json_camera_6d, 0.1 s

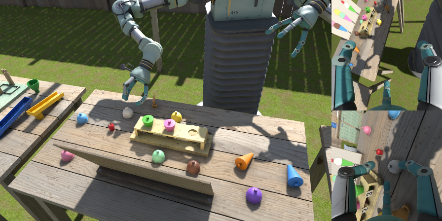R -160 -52 1071, -44 90 -4, 44 25 86, 61, tips 0 -38 147, 33 19 147, -33 20 147. L 462 -281 964, -66 67 34, -31 -65 69, 142, tips 0 82 147, 71 -41 147, -71 -41 147. Base. Camera 732, -8 -75 -66
{"right": {"position": [-0.160, -0.052, 1.071], "rotation": [-0.788, -0.357, 0.501, 0.435, 0.252, 0.864], "gripper": 0.061, "thumb": [0.000, -0.038, 0.147], "index": [0.033, 0.019, 0.147], "middle": [-0.033, 0.020, 0.147]}, "left": {"position": [0.462, -0.281, 0.964], "rotation": [-0.686, -0.349, -0.638, -0.311, -0.652, 0.691], "gripper": 0.142, "thumb": [0.000, 0.082, 0.147], "index": [0.071, -0.041, 0.147], "middle": [-0.071, -0.041, 0.147]}, "base": [0.000, 0.000, 0.000]}

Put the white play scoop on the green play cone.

{"right": {"position": [-0.162, -0.044, 1.073], "rotation": [-0.789, -0.357, 0.501, 0.435, 0.252, 0.864], "gripper": 0.061, "thumb": [0.000, -0.039, 0.147], "index": [0.034, 0.019, 0.147], "middle": [-0.033, 0.020, 0.147]}, "left": {"position": [0.462, -0.281, 0.964], "rotation": [-0.686, -0.351, -0.638, -0.311, -0.652, 0.692], "gripper": 0.142, "thumb": [0.000, 0.082, 0.147], "index": [0.071, -0.041, 0.147], "middle": [-0.071, -0.041, 0.147]}, "base": [0.000, 0.000, 0.000]}
